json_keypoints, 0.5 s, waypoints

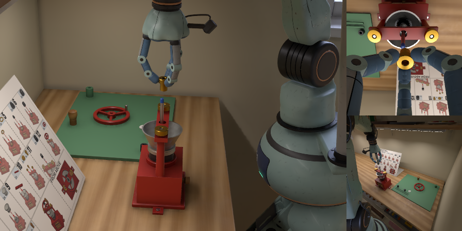R 340 257 291, 0 0 -100, 50 86 0, 19, tips 0 -16 146, 16 9 146, -15 9 146. Base. Camera 312 1267 692, 0 -90 -44, -100 -3 4
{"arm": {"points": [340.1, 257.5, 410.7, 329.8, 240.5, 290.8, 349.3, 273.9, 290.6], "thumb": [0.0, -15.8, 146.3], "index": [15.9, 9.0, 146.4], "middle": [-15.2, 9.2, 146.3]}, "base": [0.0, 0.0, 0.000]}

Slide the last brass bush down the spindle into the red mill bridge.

{"arm": {"points": [342.9, 253.7, 380.5, 335.9, 243.8, 260.6, 347.6, 264.3, 260.5], "thumb": [0.0, -4.8, 141.0], "index": [1.8, 1.4, 139.1], "middle": [-2.0, 0.7, 139.0]}}
